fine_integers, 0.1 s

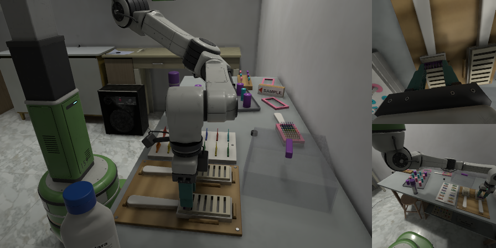R 613 -536 901, 0 0 -100, 0 100 0, 42. Base. Camera 690 -987 1314, -15 88 -45, 99 15 -3
61308,-53634,90110,14,-31411,-42,4167,0,0,0

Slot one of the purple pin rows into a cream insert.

61325,-53643,89371,6,-31414,-38,5367,0,4,0
